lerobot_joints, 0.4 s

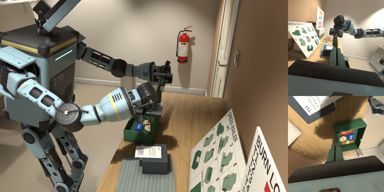R joints 77 22 -47 64 78 -92 -56, 595 -139 1019, 1 47 -88, -100 3 1, 2. L joints 68 17 -27 46 123 -85 96, 603 114 1094, -3 -100 1, -100 3 1, 2. Torso joints 501. Base. Camera 736 -1042 1605, -17 88 -45, 98 19 0
{"right_j1.pos": 77.4, "right_j2.pos": 21.9, "right_j3.pos": -47.3, "right_j4.pos": 63.8, "right_j5.pos": 78.3, "right_j6.pos": -91.8, "right_j7.pos": -56.2, "right_grip.pos": 2, "left_j1.pos": 67.7, "left_j2.pos": 17.4, "left_j3.pos": -27.4, "left_j4.pos": 45.7, "left_j5.pos": 122.6, "left_j6.pos": -85.4, "left_j7.pos": 96.1, "left_grip.pos": 2, "t1.pos": 500.7, "forward.pos": 0.0, "left.pos": 0.0, "turn_left.pos": 0.0}

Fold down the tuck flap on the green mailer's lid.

{"right_j1.pos": 76.1, "right_j2.pos": 23.2, "right_j3.pos": -46.9, "right_j4.pos": 67.4, "right_j5.pos": 77.8, "right_j6.pos": -90.6, "right_j7.pos": -55.3, "right_grip.pos": 0, "left_j1.pos": 63.3, "left_j2.pos": 18.8, "left_j3.pos": -24.7, "left_j4.pos": 53.8, "left_j5.pos": 120.8, "left_j6.pos": -83.6, "left_j7.pos": 83.2, "left_grip.pos": 0, "t1.pos": 500.8, "forward.pos": 0.0, "left.pos": 0.0, "turn_left.pos": 0.0}
